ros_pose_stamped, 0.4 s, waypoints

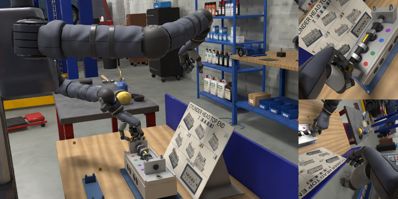R 640 -50 1234, 37 12 -92, -38 92 -4, 44, tips 15 17 124, 21 76 126, 4 76 125, -12 77 122, -27 78 110. L 418 117 925, -2 -1 -100, -89 46 1, 8, tips 17 -31 106, 18 -64 108, 6 -43 74, -10 -40 66, -21 -39 59. Base. Camera 54 -1274 1452, 30 92 -23, 95 -32 -5
right_pose: {position: {x: 0.6398, y: -0.0499, z: 1.2345}, orientation: {x: -0.195, y: 0.960, z: 0.020, w: 0.199}}
right_gripper: {position: 0.0443}
right_thumb: {thumb_x: 0.0147, thumb_y: 0.0168, thumb_z: 0.1240}
right_index: {index_x: 0.0211, index_y: 0.0764, index_z: 0.1257}
right_middle: {middle_x: 0.0036, middle_y: 0.0759, middle_z: 0.1249}
right_ring: {ring_x: -0.0122, ring_y: 0.0769, ring_z: 0.1219}
right_little: {little_x: -0.0271, little_y: 0.0785, little_z: 0.1096}
left_pose: {position: {x: 0.4180, y: 0.1171, z: 0.9251}, orientation: {x: 0.522, y: -0.853, z: -0.003, w: 0.010}}
left_gripper: {position: 0.0078}
left_thumb: {thumb_x: 0.0174, thumb_y: -0.0307, thumb_z: 0.1062}
left_index: {index_x: 0.0176, index_y: -0.0636, index_z: 0.1081}
left_middle: {middle_x: 0.0061, middle_y: -0.0435, middle_z: 0.0740}
left_ring: {ring_x: -0.0098, ring_y: -0.0398, ring_z: 0.0657}
left_little: {little_x: -0.0214, little_y: -0.0387, little_z: 0.0592}
base: {forward: 0.0000, left: 0.0000, turn_left: 0.000}

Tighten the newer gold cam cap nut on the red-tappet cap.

right_pose: {position: {x: 0.6399, y: -0.0504, z: 1.2343}, orientation: {x: -0.195, y: 0.960, z: 0.020, w: 0.199}}
right_gripper: {position: 0.0442}
right_thumb: {thumb_x: 0.0146, thumb_y: 0.0163, thumb_z: 0.1240}
right_index: {index_x: 0.0211, index_y: 0.0772, index_z: 0.1257}
right_middle: {middle_x: 0.0036, middle_y: 0.0766, middle_z: 0.1253}
right_ring: {ring_x: -0.0122, ring_y: 0.0762, ring_z: 0.1219}
right_little: {little_x: -0.0271, little_y: 0.0786, little_z: 0.1096}
left_pose: {position: {x: 0.4159, y: 0.1174, z: 0.9262}, orientation: {x: 0.773, y: -0.634, z: -0.002, w: 0.000}}
left_gripper: {position: 0.0012}
left_thumb: {thumb_x: 0.0174, thumb_y: -0.0357, thumb_z: 0.1062}
left_index: {index_x: 0.0186, index_y: -0.0586, index_z: 0.1081}
left_middle: {middle_x: 0.0060, middle_y: -0.0437, middle_z: 0.0743}
left_little: {little_x: -0.0212, little_y: -0.0386, little_z: 0.0592}
base: {forward: 0.0000, left: 0.0001, turn_left: 0.000}
